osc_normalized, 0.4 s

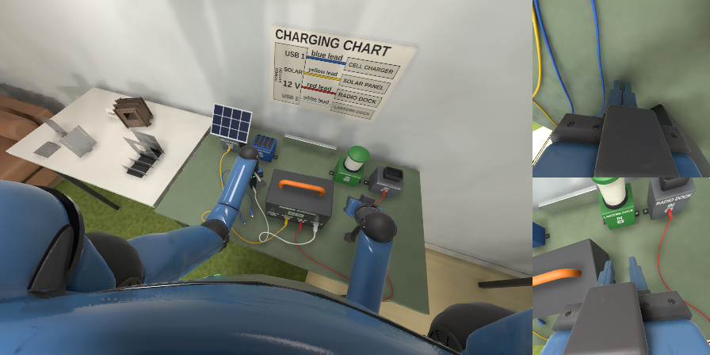R 449 -246 194, 67 -7 -74, -17 -98 -6, 28. L 549 155 27, 0 0 -100, 55 -84 0, 7. Base. Camera 99 12 829, 53 9 -84, 17 -99 0

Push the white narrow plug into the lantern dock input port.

[0.017, -0.034, 0.029, 0.034, 0.032, 0.038, 0.40, -0.303, -0.032, 0.191, -0.193, -0.037, -0.100, 1.00, 0.000, 0.000, 0.000]
